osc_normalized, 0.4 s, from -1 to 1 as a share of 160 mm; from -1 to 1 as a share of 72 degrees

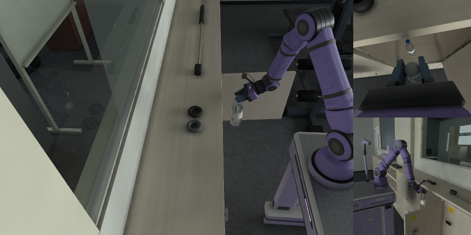R 612 -494 978, 81 0 -58, 1 -100 1, 31. Camera 780 643 2023, 11 -68 -73, -99 -10 -6

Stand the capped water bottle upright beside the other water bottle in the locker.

[0.008, -0.222, -0.560, -0.002, -0.008, -0.065, 1.00]
